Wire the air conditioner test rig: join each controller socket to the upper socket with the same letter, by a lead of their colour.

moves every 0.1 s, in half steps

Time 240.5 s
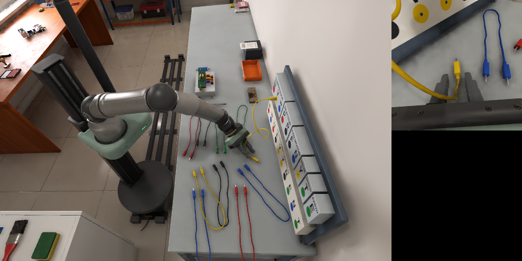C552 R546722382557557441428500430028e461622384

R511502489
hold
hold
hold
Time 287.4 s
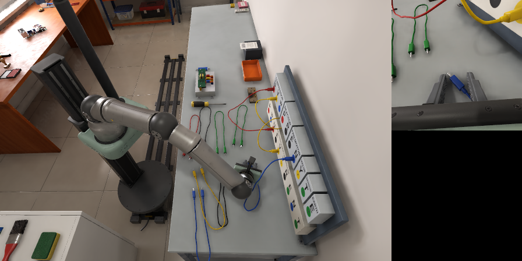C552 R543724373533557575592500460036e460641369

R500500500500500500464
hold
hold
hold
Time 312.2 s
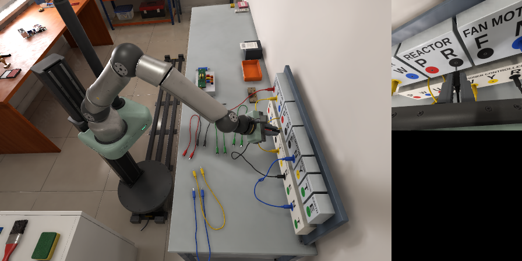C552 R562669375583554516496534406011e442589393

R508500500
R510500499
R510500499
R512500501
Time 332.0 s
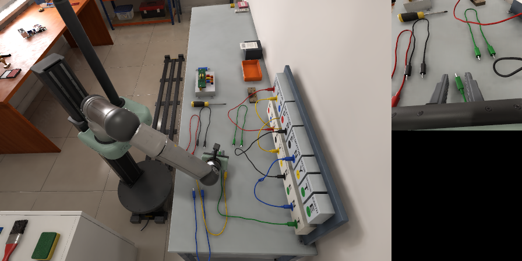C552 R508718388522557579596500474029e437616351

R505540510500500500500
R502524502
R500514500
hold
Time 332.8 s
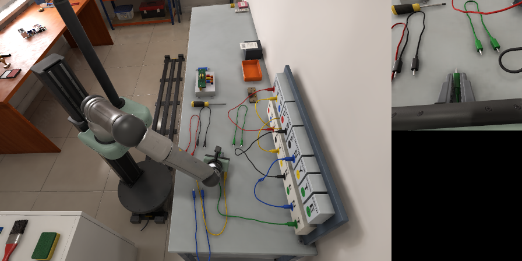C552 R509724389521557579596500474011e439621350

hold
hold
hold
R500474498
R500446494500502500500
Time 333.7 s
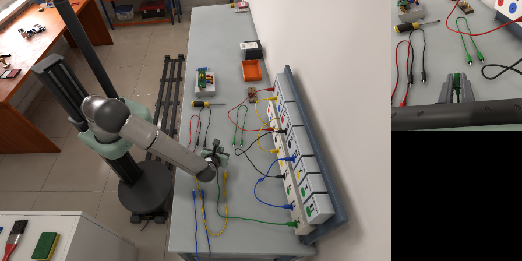C552 R509705384529558577594500465011e430605353

R509418438500540500500
R512424433502542500500
R514434427502544500500
R516440423500544500500
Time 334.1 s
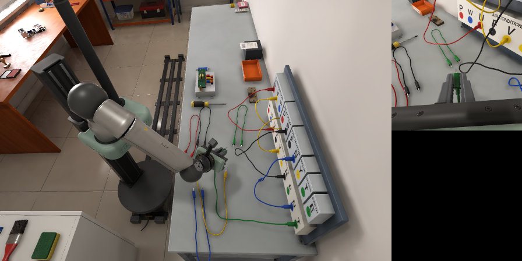C552 R512686367553557562576501435011e418592356

R520444421498544498500e461468512
R525448419500546498500
R527454417500546500500
R533460418500546500500
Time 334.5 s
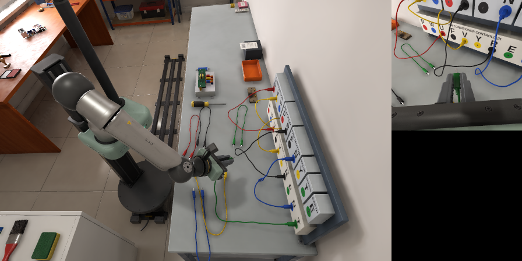C552 R516676352569557544553500415011e412586360

R541464416500546500500
R547470417500546500500
R557474419498544500500
R567480422498542500500
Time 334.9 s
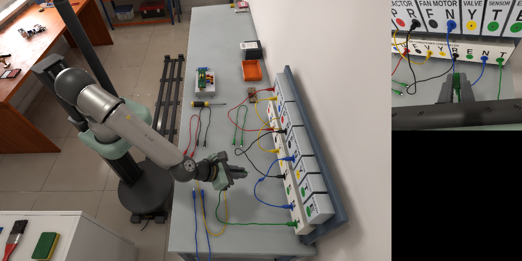C552 R528667331581557515517501402011e414586362

R580490428500536500500
R594496439500530500500
R605506454498516500500
R606512470
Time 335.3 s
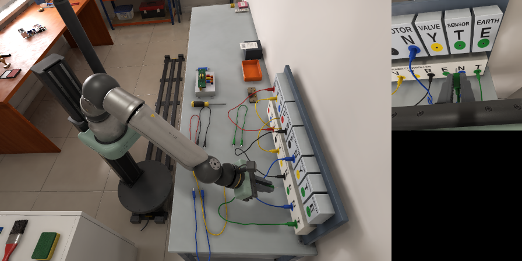C552 R547666318582558497496501400011e430595364

R585514483
R556510495
R528506500
hold
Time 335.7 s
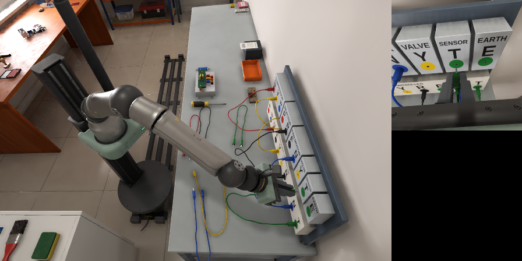C552 R560668315582557497496500400011e441606365

hold
hold
R500500502500500500500
hold
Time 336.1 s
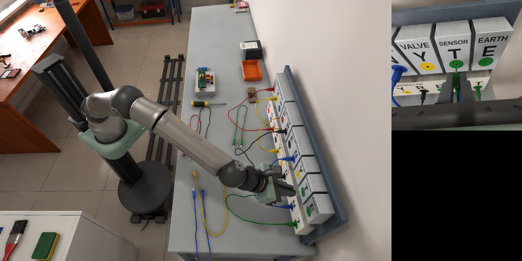C552 R560668316582557497496500400011e441606365

hold
R504502500
R508502498
R512502499
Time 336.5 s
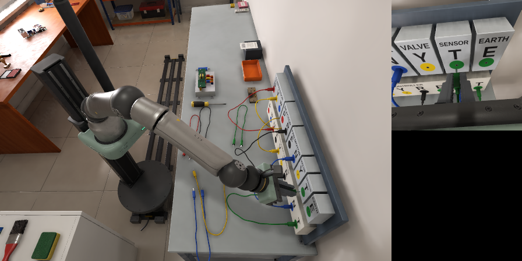C552 R561668316582557497496500400011e442606365

R512500499
R512500499
R510500499
R510500499
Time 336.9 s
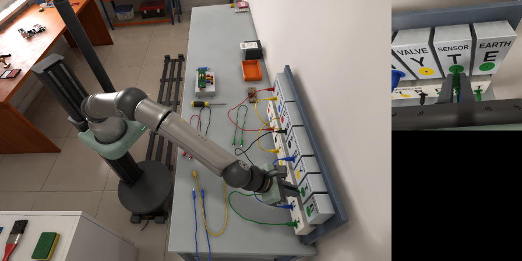C552 R564669315582557497496500400011e444609365

R512500501
R514500501
R516500501
R516500501
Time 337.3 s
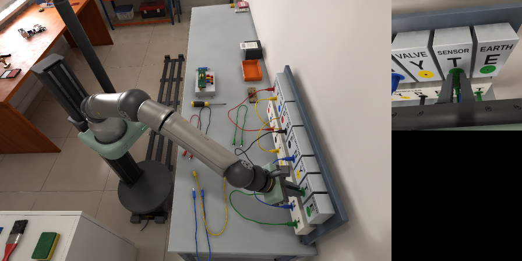C552 R565668315582558497496500400011e445611366

R518500501
R518500501
hold
hold
hold
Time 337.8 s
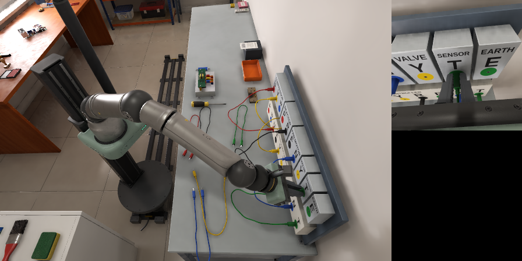C552 R566668315581558497496500400011e446612366

R506500500
R500500500500500498514
hold
hold
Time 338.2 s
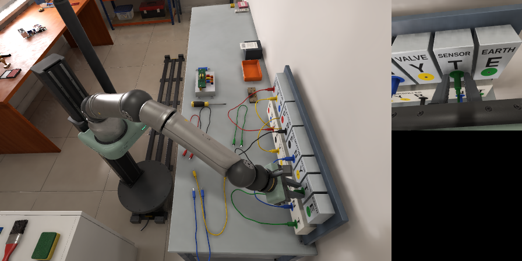C552 R567668315582557497496500400025e446611366

hold
hold
hold
R488492501
R476484501
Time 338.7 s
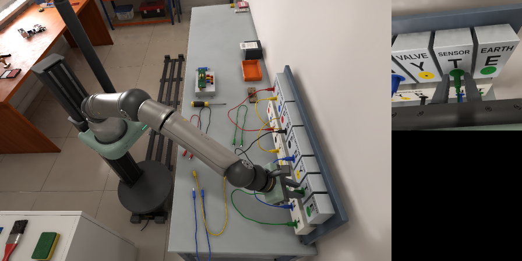C552 R565667315582557497496500400025e445610366

R462472500
R450470503500500500508
R427476514500502502500e438430500
R410490527500504506500
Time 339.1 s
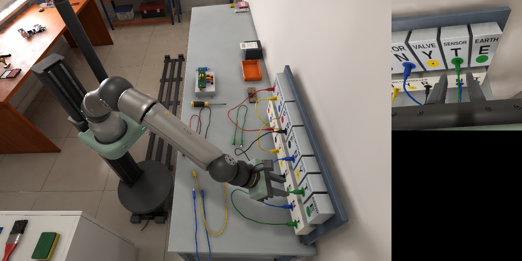C552 R551662317581558496495500400033e435598366

R405502547501506512500
R410512565503512520500
R419518578503516524500
R429520586505516524500
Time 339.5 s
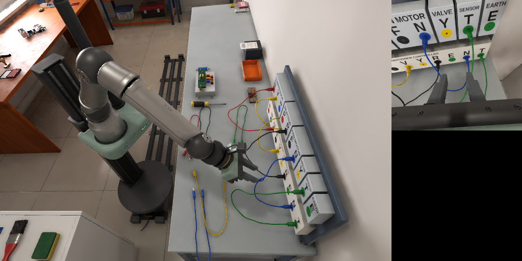C552 R532665332572569489485500401033e424582378

R439524591505516522500
R447528595505518520500
R456530602503518518500
R462532604503518514500
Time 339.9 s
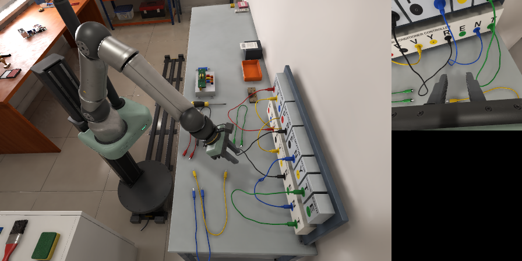C552 R521671353560578483473500404033e421574397

R468534602502518506500
R474538603500518502500
R480540601498520498500
R488542601496518494500
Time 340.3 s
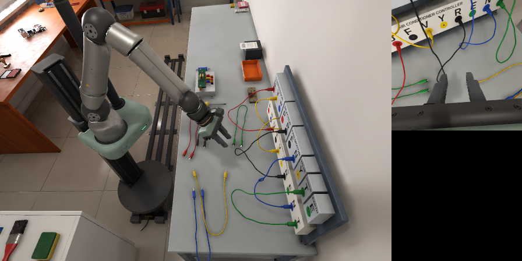C552 R516678373557579476461500408033e421572415

R492546600495518488500
R497550596493518486500
R503554592491516483500
R511560587487516481500e543546583
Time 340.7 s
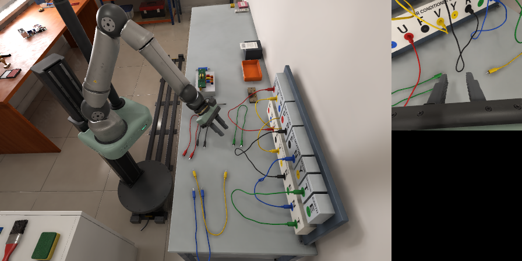C552 R515690396562569462448500415033e426576432

R518568577487516481500e555564593
R524572571487514481500
R523564547491510487500
R520550529494506494500
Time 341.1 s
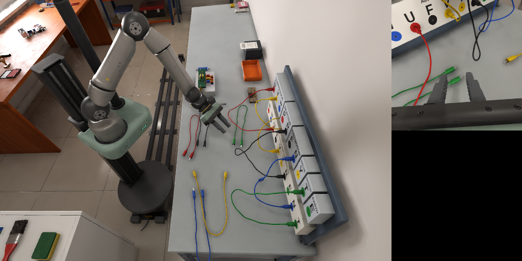C552 R520705409565558451440500420033e437591450

R513526515
hold
hold
hold
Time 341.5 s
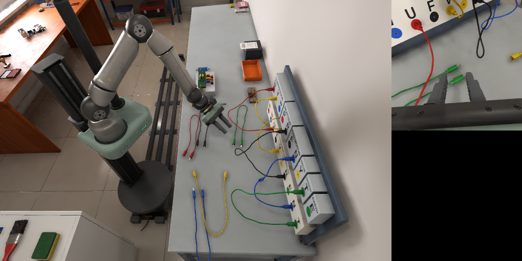C552 R521707410565557450439500420033e439595452

R507506490500518500503
R513512481500538498500
R519520483500550498500
R519528479500554500500
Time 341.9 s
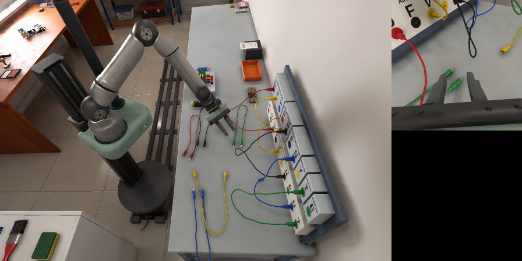C552 R524710407549557434419501441036e443601456

R521546479502548502500
R521560479502536502500
R515556487500520500500
R508546494
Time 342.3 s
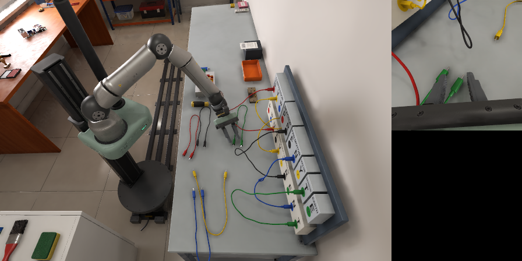C552 R528721403532557425408500461036e454615453

R504528498
R502514498500500500464
R500504500
hold
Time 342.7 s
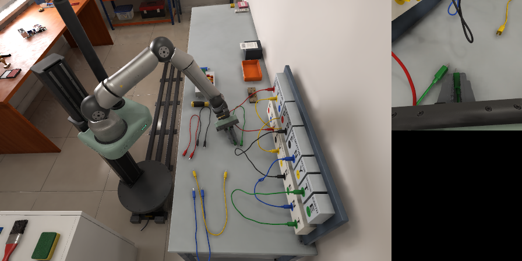C552 R528724403532557424408500461011e456618453

hold
hold
hold
R498474496
R495446490502498500500
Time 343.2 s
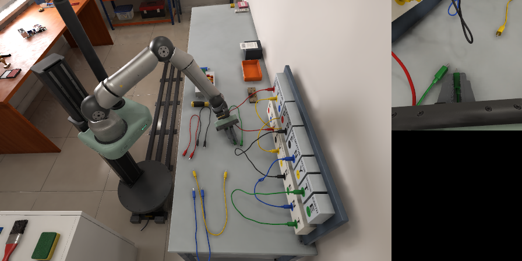C552 R528722403532557425408500461011e455617453

R483422477506492502500
R474410462512486507500
R469412450518478509500
R465420442521472511500
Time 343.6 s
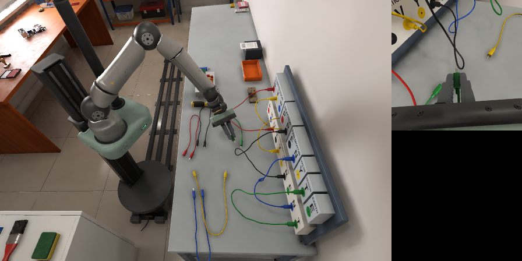C552 R524704395537565434413500451011e445596443

R463430438521468513500
R464436432517466513500
R466442428513466513500
R468446426511466511500
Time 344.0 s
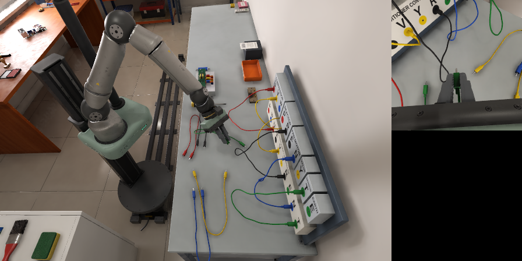C552 R516690380545576453428500431011e431578424

R476454429508466506500
R482464433504468504500
R486470437500470502500
R491476441498474498500
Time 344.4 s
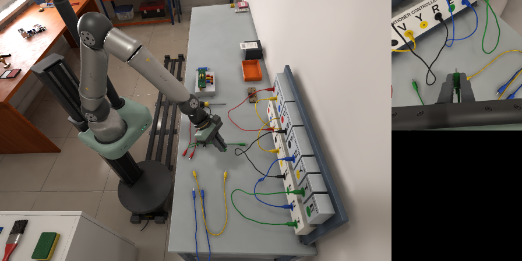C552 R512682367550580466444500417011e419571405

R497482446496476494500
R501488448496476494500
R507490440497474490500
R520492423495468482500e490518423
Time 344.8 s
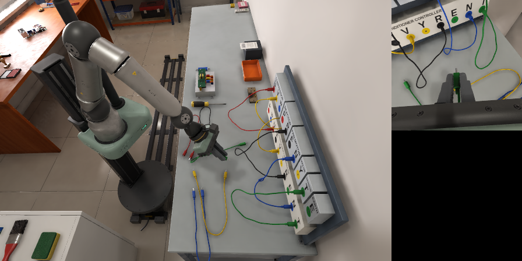C552 R512677353561575476464500407011e415571392

R541502420493464478500e512532421
R558516423493466476500e536550422
R576532436495470476500
R587544449497476480500
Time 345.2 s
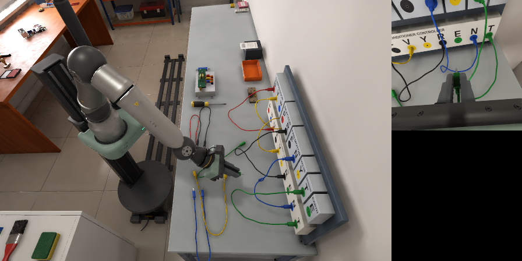C552 R524681338578563492489500401011e421582375

R594554459499484486500
R600560474
R603564484
R605566492
